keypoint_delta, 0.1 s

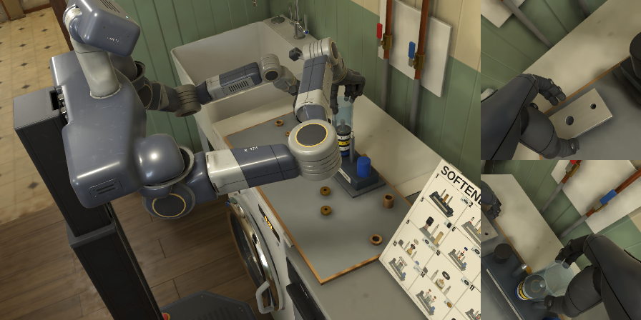R 173 751 1089, -1 100 0, 68 1 73, 51, tips 15 13 125, 24 79 125, 7 79 125, -10 43 56, -22 42 51. L 95 934 1320, 0 100 0, -92 0 -38, 62, tips 15 -8 124, 24 -85 126, 7 -85 126, -10 -40 66, -21 -39 60. Base. Camera 1839, -9 64 76, 99 15 0

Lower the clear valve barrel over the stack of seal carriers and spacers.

R501506500508500511488500490t500512499i499494499m500494499r500499500l501499501 L500500500504500502496500499t500501500i500500500m500500500r500500500l500500500 B500500500
